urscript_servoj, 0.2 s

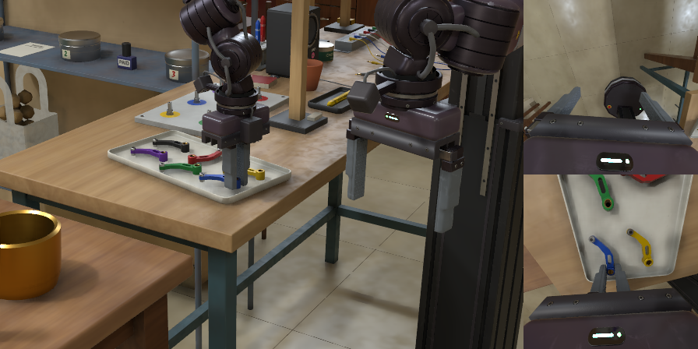R joints 29 51 -83 94 -45 -36 24, 295 -230 25, 0 0 -100, -100 -1 0, 15. L joints 8 -7 14 92 -47 -102 33, 473 217 182, 0 0 -100, 0 -100 0, 110. Torso joints 945. Base. Camera 1220 732 578, -66 -65 -38, -70 71 2
servoj([0.5095, 0.8987, -1.4427, 1.6479, -0.7819, -0.6300, 0.4198]) # right
rq_move(221) # right
servoj([0.1407, -0.1280, 0.2416, 1.6141, -0.8142, -1.7870, 0.5782]) # left
rq_move(0) # left
set_torso([0.945])
set_base([0.000, 0.000, 0.0000])

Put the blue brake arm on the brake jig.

servoj([0.5125, 0.9731, -1.4234, 1.7415, -0.8198, -0.6333, 0.4500]) # right
rq_move(255) # right
servoj([0.1395, -0.1285, 0.2412, 1.6159, -0.8144, -1.7874, 0.5786]) # left
set_base([0.000, 0.000, 0.0001])
